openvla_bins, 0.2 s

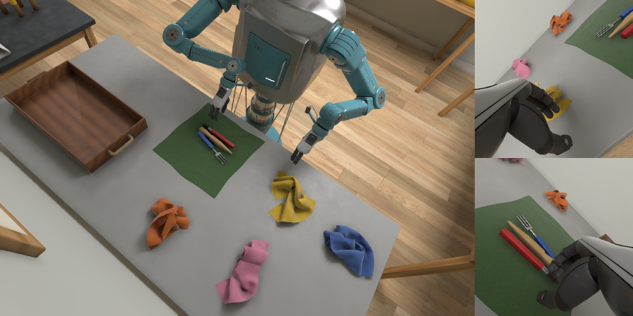R -80 -196 1144, -12 47 88, -59 68 -44, 35, tips 15 22 124, 21 72 125, 4 72 125. L 255 -14 1084, -10 44 89, 60 -69 40, 42, tips 15 -18 124, 21 -75 126, 4 -75 125. Base. Camera 1792, 12 -47 -87

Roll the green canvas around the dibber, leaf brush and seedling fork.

128 128 128 128 128 128 95 128 128 128 128 128 128 128 128 128 128 128 128 128 128 128 103 128 130 128 128 128 128 128 128 128 128 128 128
